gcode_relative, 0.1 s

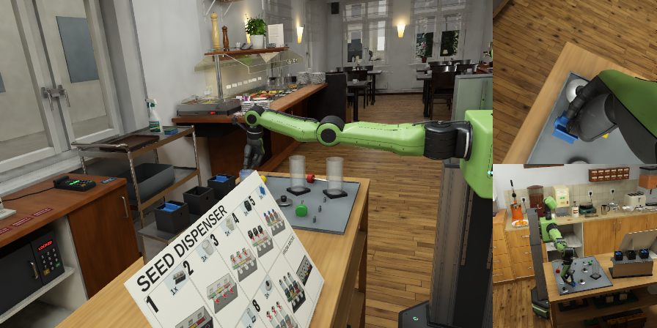R 94 -842 72, 48 -21 -85, -87 2 -50, 0, tips 16 41 123, 24 56 125, 7 56 124, -10 42 58. Base. Camera 1302 -278 519, -86 -40 -30, -40 91 -8

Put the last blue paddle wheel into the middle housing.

G91 G1 X0.1 Y0.0 Z15.0 A-1.1 B-0.1 C0.0 S0.0
M100 (thumb) 1.0 1.3 -0.6
M100 (middle) -0.8 -1.2 -0.9
M100 (ring) 0.0 0.7 -1.2
